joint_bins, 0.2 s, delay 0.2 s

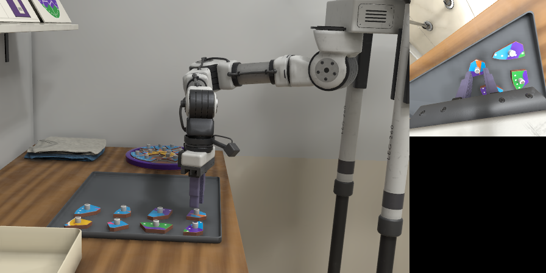R joints 37 84 -99 123 80 -86 -70, 600 172 787, 1 0 -100, 39 92 0, 26. Torso joints 605. Base. Camera 730 1363 1184, -12 -97 -20, -99 11 4

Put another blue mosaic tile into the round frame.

128 126 125 127 125 129 128 59 128 128 128 128
